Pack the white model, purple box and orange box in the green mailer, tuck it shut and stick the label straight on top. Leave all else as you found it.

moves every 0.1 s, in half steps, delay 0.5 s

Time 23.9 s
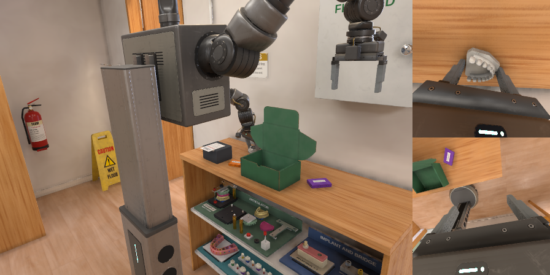C518 R603534451500600500563500422110e572436402 L557641619522597510457500590071e495534604

hold
L500474500
L497450500
L492438497500506500500
L484442490500512500500
L483444486500514500500
L477446483500518500500
L454454465500536500500e460448540
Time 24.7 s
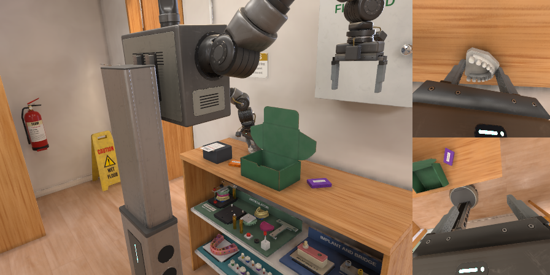C518 R603534451500600500563500422110e572436402 L558638619522597510457500590068e494533605

L428464443498556501500e438454548
L415470423498564501500e431468546
L417470410500562500500
L428468401500554500500
L437466396498548501500
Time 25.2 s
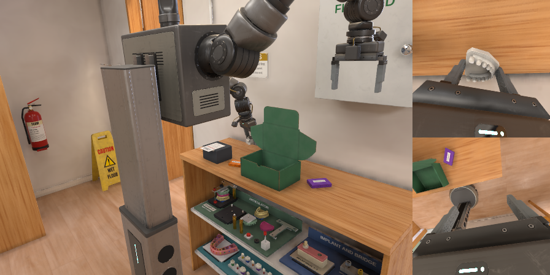C518 R603534451500600500563500422110e572436402 L553624615523597508468500595068e489521613

L450466387498544501500
L465468382498544501500
L491476379498542501500e555488472
L516482381498540501500e578488456
L545490387500534500500e594496440
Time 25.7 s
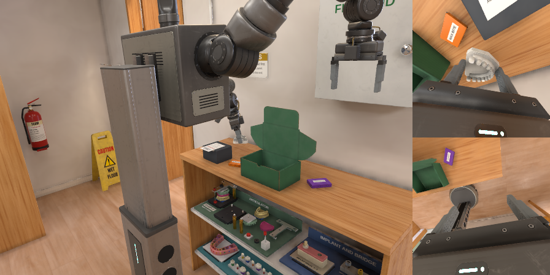C518 R603533451500600500563500422110e572436402 L535616596524597497515499599068e476512622

L566498396500530500500e594504432
L581502401498526501500e595506421
L584504404498524501500
L584504407500524500500
L581504407499524498500
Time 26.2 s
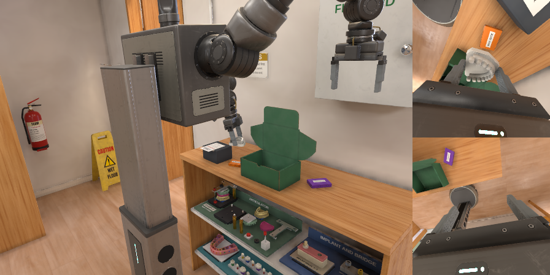C518 R603533451500600500563500422110e572436402 L531610568521597488549500587068e484508618

L582502408499524498500
L578502412500522500500
L566502427502518499500
L548500445500514497500
L525500473
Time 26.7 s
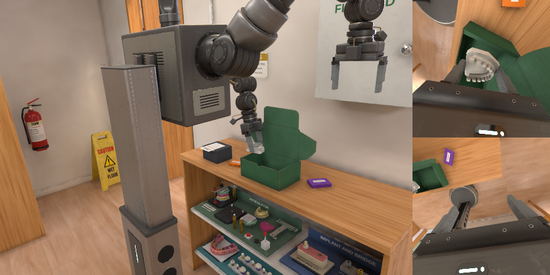C518 R603534451500600500563500422110e572436402 L551611544517597484567500575068e506509599

hold
L498500501500500500500
hold
hold
L500518500
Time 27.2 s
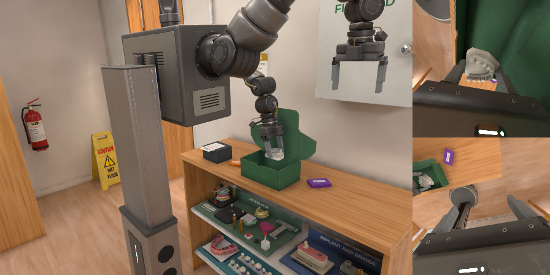C518 R603534450500600500563500422110e572436402 L566611526515597481577500563068e519512579

L501540502
L500568503
L500584503e493576485
L498592501e488582484
L499586498e486580480
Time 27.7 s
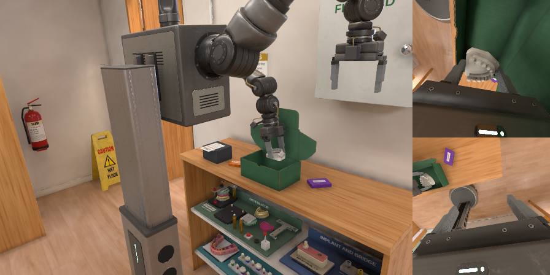C518 R603534451500600500563500422110e572436402 L567612526515597481578500563068e520512577

L500562500e487560485
L499542498e488544489
L498528501
L500522500500500500510
L500514500
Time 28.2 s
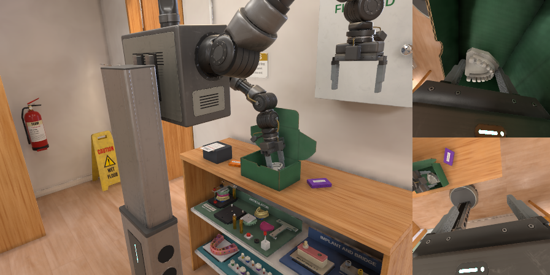C518 R603534451500600500563500422110e572436402 L567630526515597481578500563068e519526574

L501504502
hold
hold
hold
L500476500
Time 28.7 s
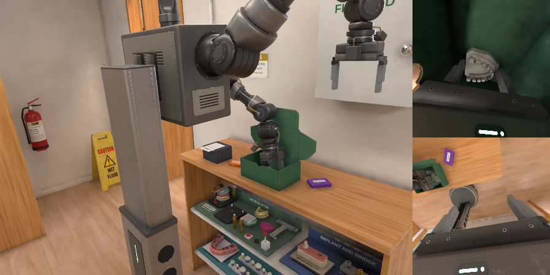C518 R603534451500600500563500422110e573436402 L567640526515597481578500563069e517536571

L500446500
L500412500
L498396501
L496404501
L494424502500502500500
L493436501
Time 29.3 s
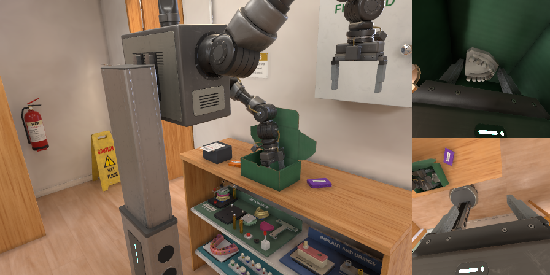C518 R603534451500600500563500422110e572436402 L567639526515597481578500563078e517536571

L485442505501506502500
L451460516505524503500
L413478530507542505516
L390494550510552505500
L392500564510554505500
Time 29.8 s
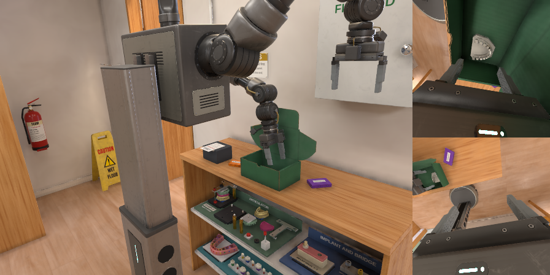C518 R603534451500600500563500422110e573436402 L566617526515597481578500563078e518521578

L404506585510550505500
L423510598508544503500
L438512609508540503500
L446514615508538503500
L453514617510542502500e448476553
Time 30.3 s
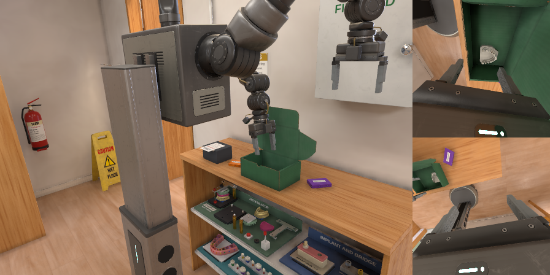C518 R603534450500600500563500422110e573436402 L552609531509598483590499543079e514512588

L456516614510548499500e454476545
L469520595511558498500
L480522572514564498500
L496516541511556498500
L503512521509542498500
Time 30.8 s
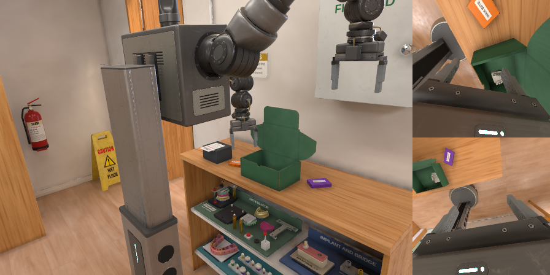C518 R603534451500600500563500422110e572436402 L534611555501599488600499507094e502507604

L504506507504522499500
hold
hold
hold
L500500500
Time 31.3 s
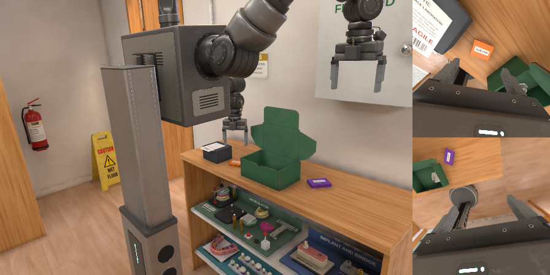C518 R603533451500600500563500422110e572436401 L527615576500600498592499461094e496504610

R500500497501498502500
R505502493503496500500
R506506489506494500500
R508508485508492501500e498512470
R510510481513488502500e495518460
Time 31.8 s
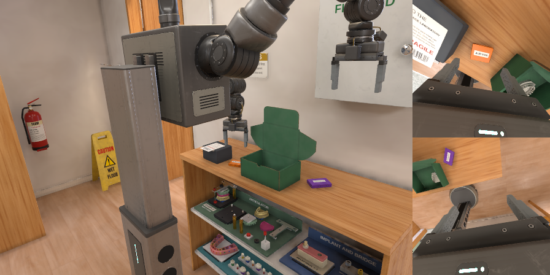C518 R603534451500600500563500422110e572436402 L528616577500600500588500453094e497504609

R512514477517484501500e494524453 L500500500
R512520474518480500500e494534444
R512524474521478500500e493540440
R510530475523474499500e495548436
R509536477524472498500e496556434
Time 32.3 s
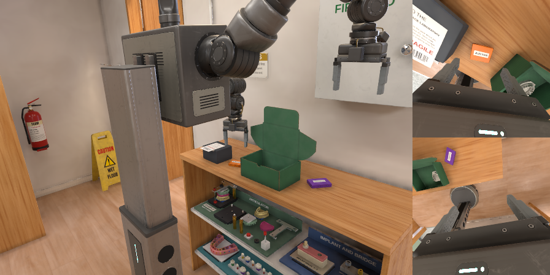C518 R604535449499600503565503424110e572438398 L528616577500600500588500453094e497504609

R509544479527468495500e496566434
R508554485532464494500e498578433
R505562493535460491500
R501566502534458487500
R499574511534454481500e506600452
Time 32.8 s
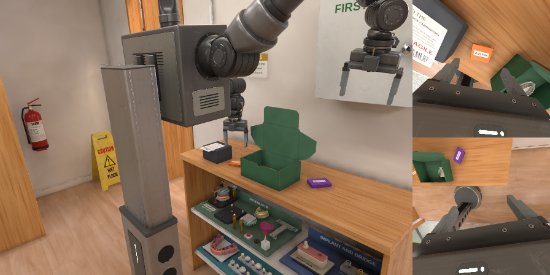C518 R607540443497598519577515438110e571446384 L528616577500600500588500453094e497504609

R498580523533452477500e512610458
R499586533533452471500e515618469
R500590540531450468500e521610485
R499596548527448464500e526612496
R493598559524446461500e533608511
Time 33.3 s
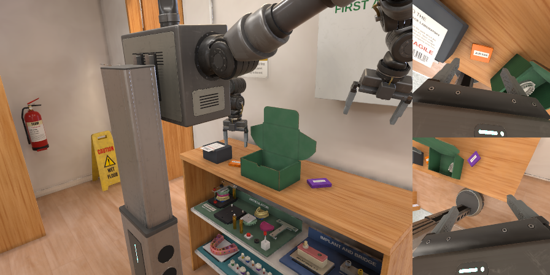C518 R609553440493590543593522470110e571465369 L528616577500600500588500453094e497504609

R488596571523444456500e534604524
R481592582522442455500e540598534
R475592590521438451500e542598549
R473582597519436449500e549580563
R467580597515434447500e548572572
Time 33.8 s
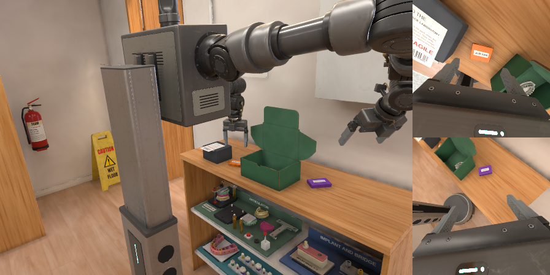C518 R608574448490578562599501515110e575492363 L528616577500600500588500453094e497504609

R467572600516432444500e549560579
R466570592511432443500e547550586
R471564589512430440500e547540591
R476558579509430440500e544524591
R483552570506430439500e542514595
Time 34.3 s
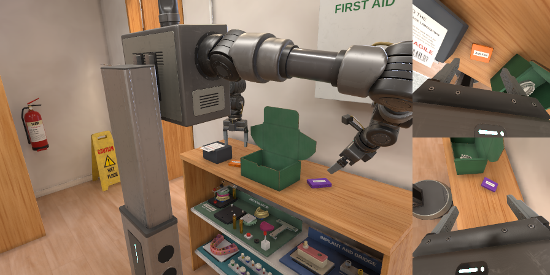C518 R604597468484570570572460556110e585517373 L528616577500600500588500453094e497504609

R489546564505430438500e540504595
R496540556503432439500e534496592
R502534548502434441500e530488587
R510528542500436442500e526482586
R516522534498440446500e522476578
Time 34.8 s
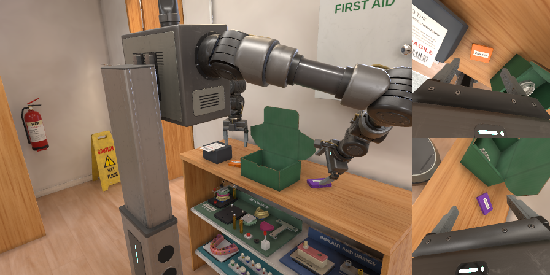C518 R597614491478572566505433574110e597528394 L528616577500600500588500453094e497504609

R520518530497442450500e518476577
R525512526496446453500e515474569
R527508522496452459500e511474562
R528504518496456461500e509474556
R529502512495462467500e505478543
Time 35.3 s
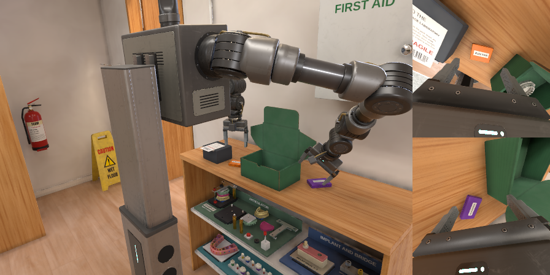C518 R596623504482581556434448554110e605527416 L528616577500600500588500453094e497504609

R525498510496468471500e504478539
R522498507496476477500
R516498507497482481500
R511498504498488489500
hold
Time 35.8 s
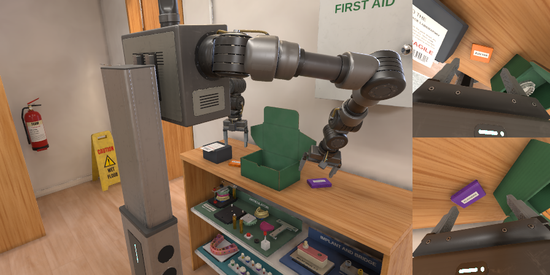C518 R602626510491588547403481518110e609521433 L528616577500600500588500453094e497504609

hold
hold
R501516502
R504534502500498500500e494536502
R503550500e490552498
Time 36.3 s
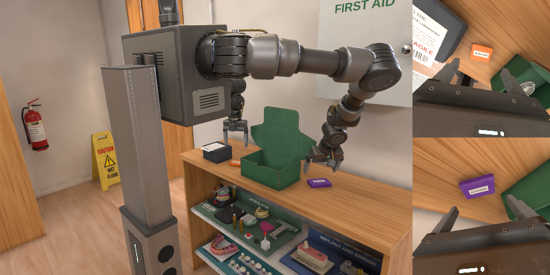C518 R607626512499590544400500498110e609517439 L528616577500600500588500453094e497504609

R503552500500498500500e488560495
R502546499e488552495
R502538499e488546492
R500520500e492528494
R500508500500500500500
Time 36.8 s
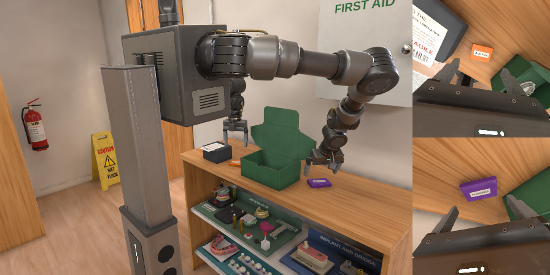C518 R608630513498590544400500496110e609520440 L528616577500600500588500453094e497504609

R500500500
R499500498500500500497
hold
R500500500
R500500500500500500497
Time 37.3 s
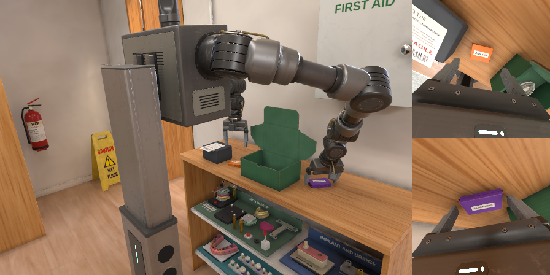C518 R608639513498590544400500496110e606531438 L528616577500600500588500453094e497504609

hold
R500500500500500500497
hold
R500498500500500500497
hold
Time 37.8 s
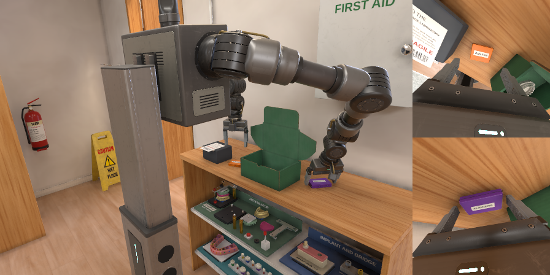C518 R608639512498590544400500496105e606532438 L528616577500600500588500453094e497504609

R500498500500500500497
R500500500
R500500500500500500497
hold
R500500500500500500497
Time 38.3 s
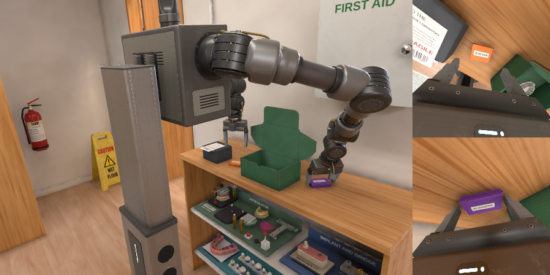C518 R608639512498590544400500496099e606532438 L528616577500600500588500453094e497504609

hold
R500500500500500500497
hold
R498500501500500500497
hold
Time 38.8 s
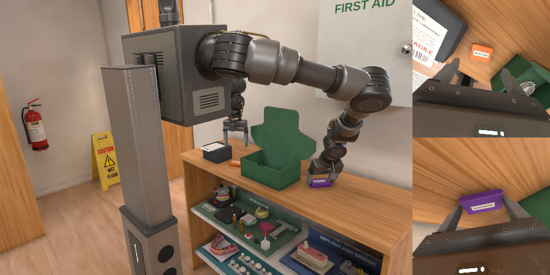C518 R608639512498590544400500496090e606532438 L528616577500600500588500453094e497504609

R500500500500500500497
hold
hold
hold
hold
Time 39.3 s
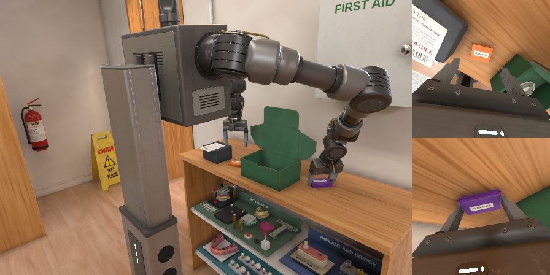C518 R608639513498590544400500496085e606532438 L528616577500600500588500453094e497504609

R499476498
R499452498
R500436497
R496438493500498500500
R497440490
R497442484500498500500
R492448454500494500500
R484460417500490500500
R471480393500484500500
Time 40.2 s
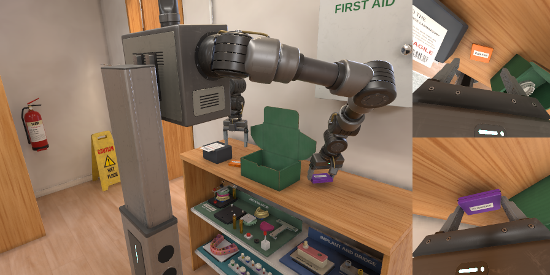C518 R608632512498590544400500496084e607527436 L528616577500600500588500453094e497504609

R455496396500478500500
R426492432498468501500
R402476481500460503500e496494480
R393466529498458501500
R399468558500462500500
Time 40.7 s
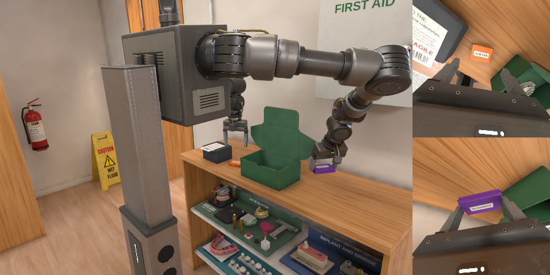C518 R607619503497590544400500492084e608518424 L528616577500600499588500453094e497504609

R409474581500468500500
R424484592500474500500
R434492601500478500500
R441498606500482500500e502506628
R444498609501484502500e493504627
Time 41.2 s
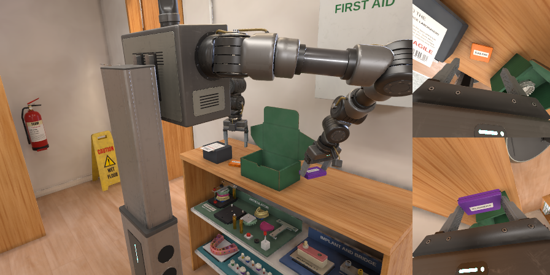C518 R589615491485590541406500466084e606515412 L528616577500600500588500453094e497504609

R445498611500484500500
R444498609500482500500
R447500604500484500500
R457500585500488500500
R468500561500490500500
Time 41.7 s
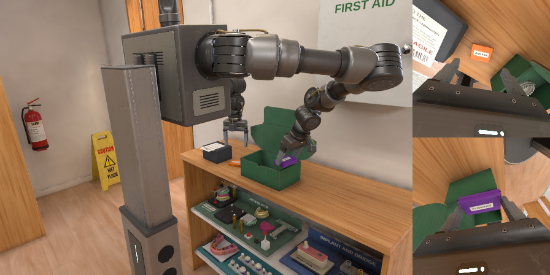C518 R570611513477590537416500446084e609517439 L528616577500600500588500453094e497504609

R485498531
R494498511
hold
hold
hold
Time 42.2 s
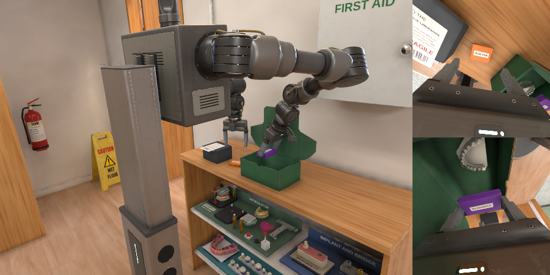C518 R557611539471590533424500435084e603519468 L528616577500600500588500453094e497504609

R500518500
R500540500
R500568500
R500584500
R500588500
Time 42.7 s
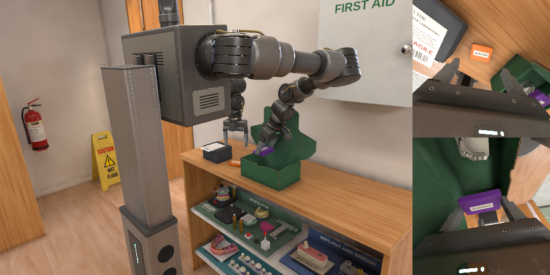C518 R555611542471590533425500433084e602519472 L528616577500600500588500453094e497504609

R500582497
R500562500
R499542498
R500528500
R500520500500500500511
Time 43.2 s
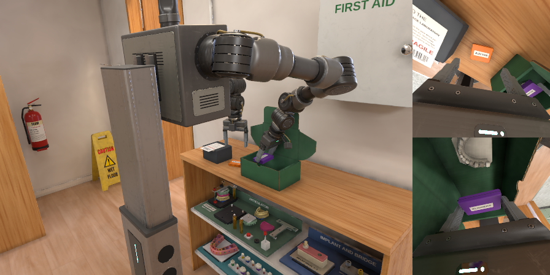C518 R555622543471590532426500433084e599527473 L528616577500600500588500453094e497504609

R500512500
hold
hold
R500500500
hold
